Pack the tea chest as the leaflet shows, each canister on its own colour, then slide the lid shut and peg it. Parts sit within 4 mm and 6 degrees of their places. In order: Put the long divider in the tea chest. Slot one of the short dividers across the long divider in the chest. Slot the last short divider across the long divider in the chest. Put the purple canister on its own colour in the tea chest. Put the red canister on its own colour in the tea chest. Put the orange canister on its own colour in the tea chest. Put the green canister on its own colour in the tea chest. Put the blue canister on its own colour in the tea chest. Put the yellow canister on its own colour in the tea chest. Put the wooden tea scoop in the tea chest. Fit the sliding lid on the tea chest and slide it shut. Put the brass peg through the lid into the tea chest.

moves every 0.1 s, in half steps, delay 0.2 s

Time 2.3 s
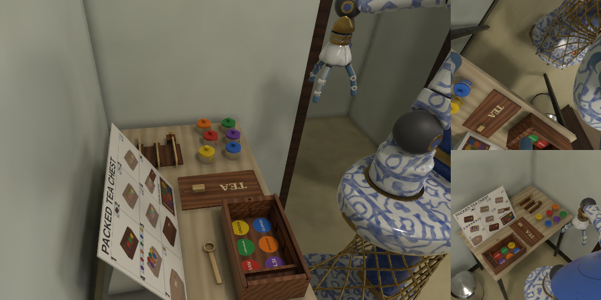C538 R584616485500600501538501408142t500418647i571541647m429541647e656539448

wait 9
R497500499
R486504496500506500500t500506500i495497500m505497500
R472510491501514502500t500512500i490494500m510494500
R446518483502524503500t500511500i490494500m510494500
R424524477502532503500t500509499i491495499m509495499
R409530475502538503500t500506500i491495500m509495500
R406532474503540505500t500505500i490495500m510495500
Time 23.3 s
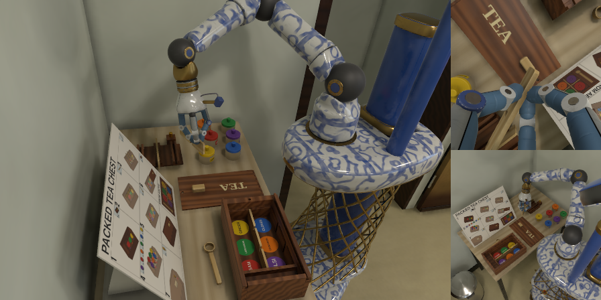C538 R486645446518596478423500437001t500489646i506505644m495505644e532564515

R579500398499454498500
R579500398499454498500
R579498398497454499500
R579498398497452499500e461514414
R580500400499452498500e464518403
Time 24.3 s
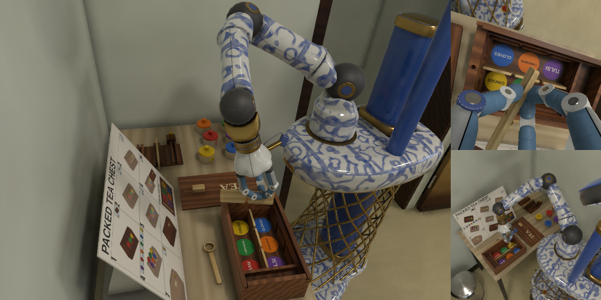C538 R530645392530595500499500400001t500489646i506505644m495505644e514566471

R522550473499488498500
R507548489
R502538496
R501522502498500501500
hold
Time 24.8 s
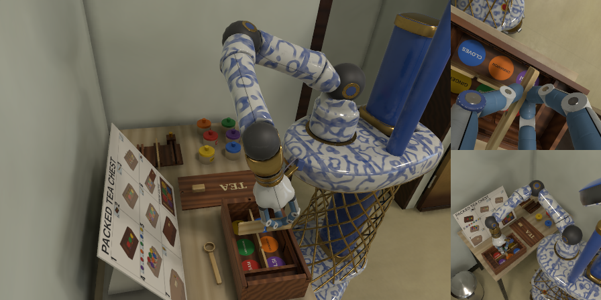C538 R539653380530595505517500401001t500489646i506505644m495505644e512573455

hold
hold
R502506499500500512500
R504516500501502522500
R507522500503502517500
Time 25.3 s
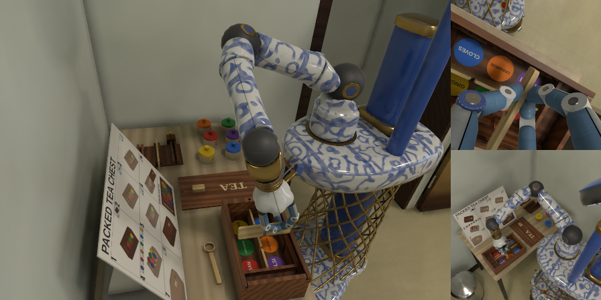C538 R539657380530595505517500401001t500489646i506505644m495505644e512574455

R503522501502500508500
R501520502
R503516501
R503516501499500498500
R500518500500500496500
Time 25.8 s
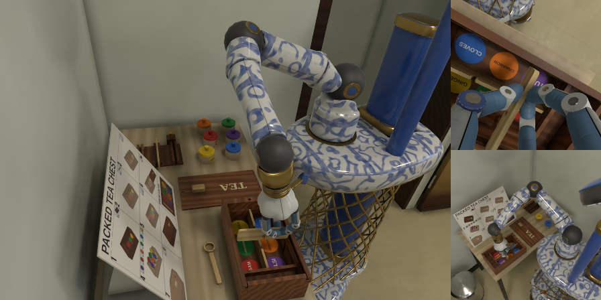C538 R539662380519598506517503401001t500489646i506505644m495505644e514572451

R496518500502500492500
R496516500501500490500
R497510499500500493500
hold
hold
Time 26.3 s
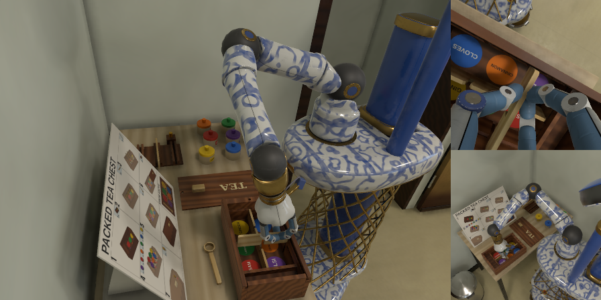C538 R539667380524597507517503401001t500489646i506505644m495505644e512576451

hold
R500508500501500497500
R500520500501500495500
R499532498e491534496
R499538498e490538499
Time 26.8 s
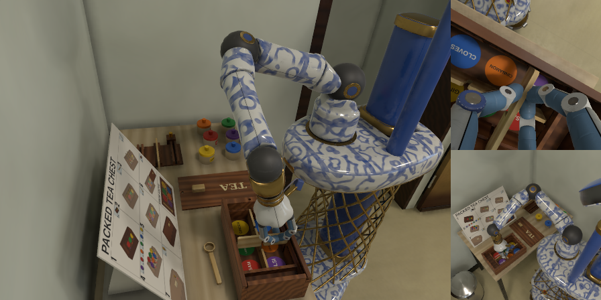C538 R539668380526596507517503401001t500489646i506505644m495505644e511578451

R500538500e490542499
R500534500e493534500
R500520500e496520500
Re498506501
R500500500
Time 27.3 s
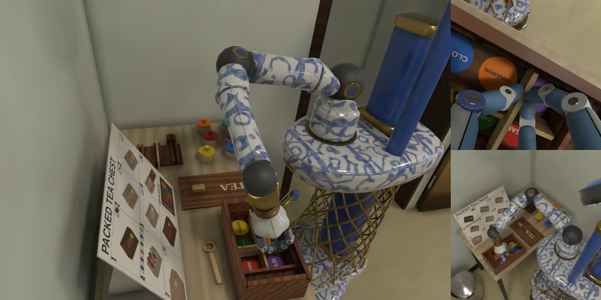C538 R539677380527596508517503401001t500489646i506505644m495505644e509587450

hold
Rt500517490i482489486m518488486
R502500499t500506497i494496496m507496496
R501500497t500499500i501500500m499500500
Rt500499500i501501500m499501500
R499496498t500499500i501501500m499501500
R496482498t500500499
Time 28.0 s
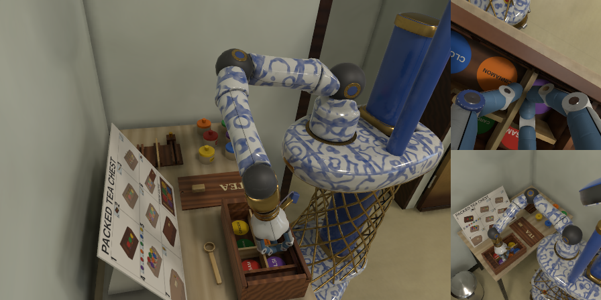C538 R539679380527596508517503401002t500488646i506505645m495505645e509588450

R492466498t500499499i501501500m499501500
R486444496t500497499i502502500m497502500e507464508
R483428498t500498500i505502500m494502500e509456511
R476434514500506500500t500498501i506502501m494502501
R465452532500516500500m495502502
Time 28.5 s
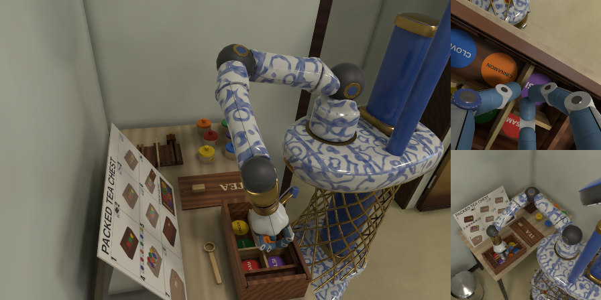C538 R538674380527596507517503401007t500485646i508506645m493506645e510584451

R445470557499528498500i503501501m496501501
R426484580499538498500
R413494597500544500500
R408500600500546500500i501500501
R408502600500546500500
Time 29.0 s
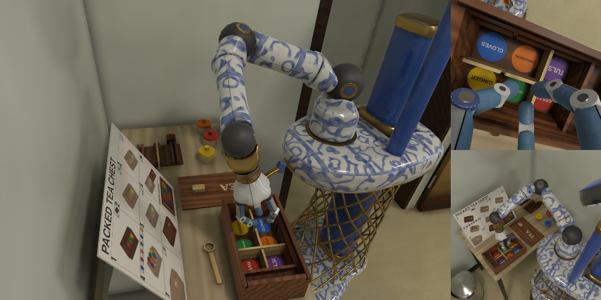C538 R525660391528596501498502400018t500482647i514509646m485509646e510576468

R406500601500546500500
R406498601500548500500
R408500600500548500500
R406502601501546502500e526508568
R406500601501546502500
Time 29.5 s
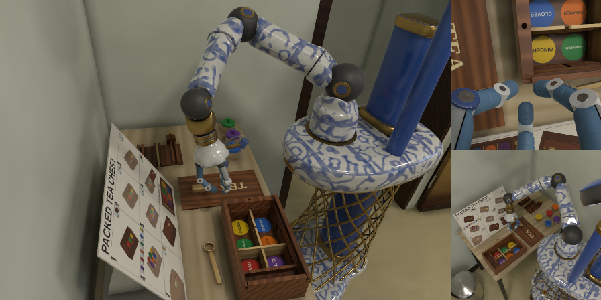C538 R500660417526596488456501410019t500482647i515509647m485509646e516574495

R406500601501546502500
R407500598500546500500
R405500599500548500500
R407500598499548503500
R409504597499546503500
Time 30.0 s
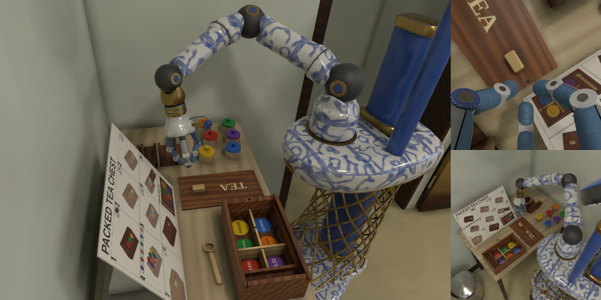C538 R475660444519596478422501437019t500482647i515509647m485509646e522577510

R413510593501542502500
R430532571501534502500
R450550550501526502500
R471552526501514502500e488520488
R489542509
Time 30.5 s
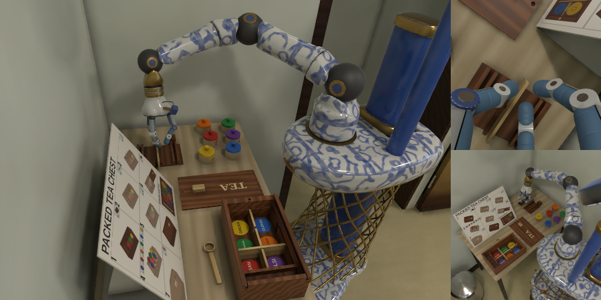C538 R452663469509595471404501472019t500482647i515509647m485509646e522584514

R497522499502502503500
R499508498
hold
hold
hold
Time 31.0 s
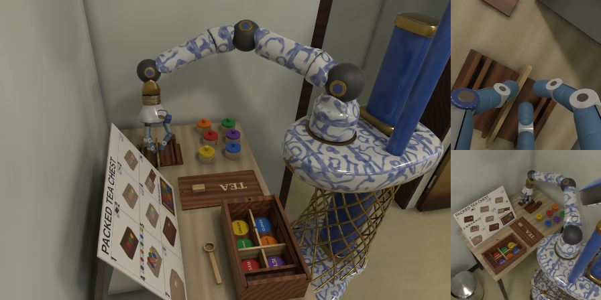C538 R449672473506596471402500479019t500482647i515509647m485509646e520588512

hold
R503516501500498500500
R504532500t500503500i497498500m502499501
R503540501t500505500i495497500m504498501
R503536501t500505500m504498500
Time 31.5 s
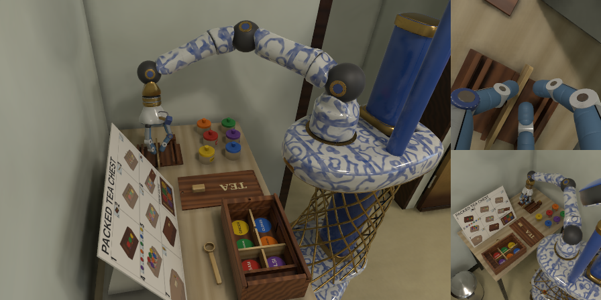C538 R449674473506596471402500479019t500482647i515509647m485509646e520588512

R500520500t500505500i495497500m505497500
Rm505497500
Rt500500499i500499499m505497499
R502502499t500506497i493495496m506496496
Rt500515492i483489488m515490489
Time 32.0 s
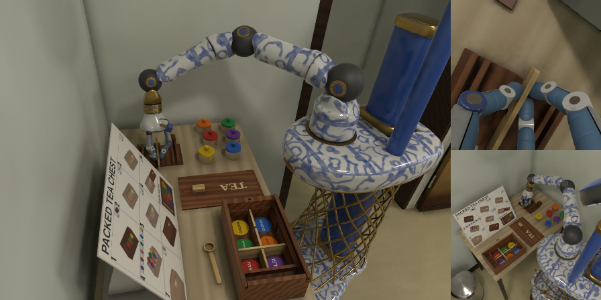C538 R449680473506596471402500479009t500487647i510507648m489507648e519592512

R500500500t500523486i474484480m523485481
Rt500524485i476484480m522484481
Ri478484481
R500496500m523485480
R500482500i477484480
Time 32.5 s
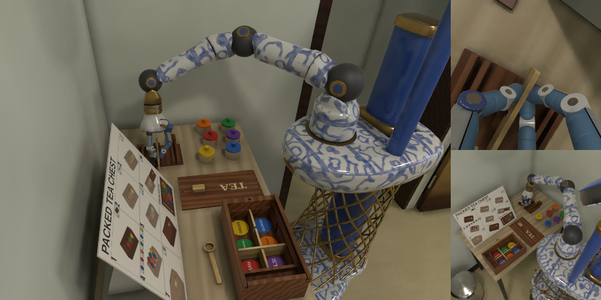C538 R449680473506596471402500478001t500489646i505505645m494505645e519592512

R500464500
R500434500
R500406500
R500390500t500522486
R503390498501498497500
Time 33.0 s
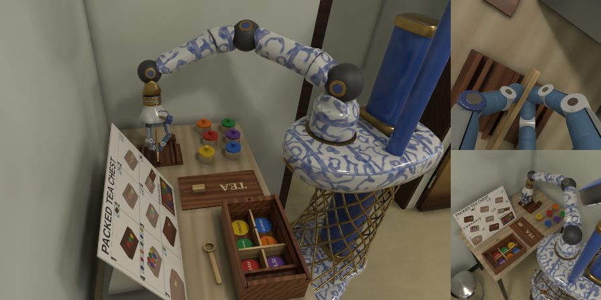C538 R449673473506596471402500478001t500489646i505505645m495505645e520588513

R512408488499494498500
R524434477499488498500
R547462458499476498500
R569484439500464500500
R587496423500456500500
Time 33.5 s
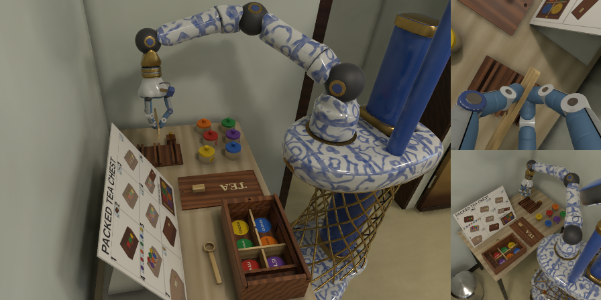C538 R453646469508596472404500472001t500489646i505505645m495505645e524574512

R598498415499450498500
R602500413499448498500
R603502410499448498500
R603500410499448498500
R603500410499448498500
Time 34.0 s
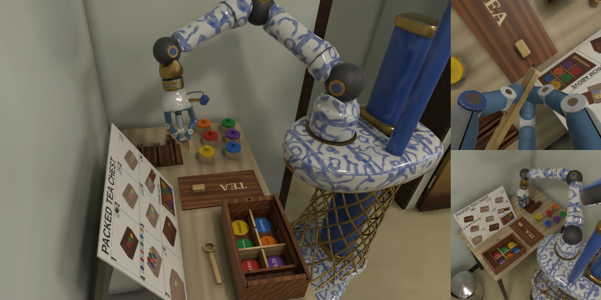C538 R477645448518596478424499435001t500489646i505505645m495505645e528567512

R603500410501448497500
R603500410501448497500
R603500410499448498500
R603500410497448499500
R603500410499448498500
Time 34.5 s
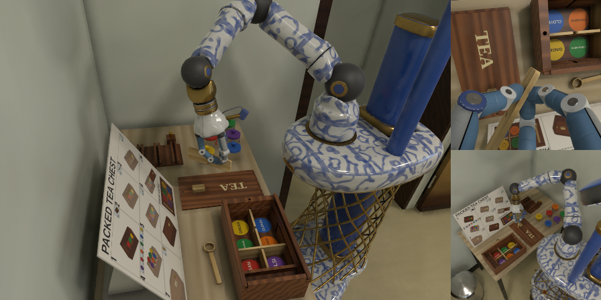C538 R502645427526596489458501409001t500489646i505505645m495505645e524563502

R601500411499450498500
R591502421499456498500
R576508435499462498500
R552530454499474498500
R530550473499484498500
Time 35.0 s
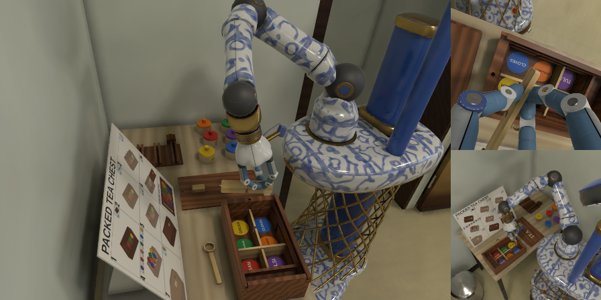C538 R530646402529596502506500400001t500489646i505505645m495505645e518562481

R513552490
R503540498
R500522500
hold
hold
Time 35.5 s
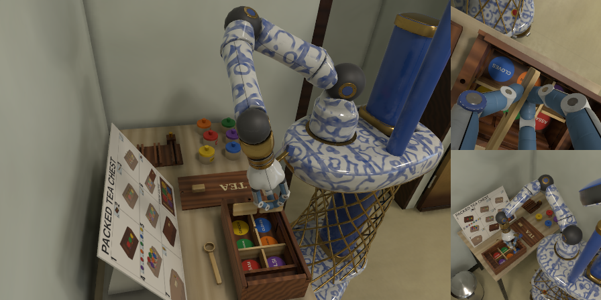C538 R536657397529595505517500401001t500489646i505505645m495505645e514568470

hold
hold
R503508501502498511500
R504518500502498520500
R504524500502500515500
R503524501501500506500
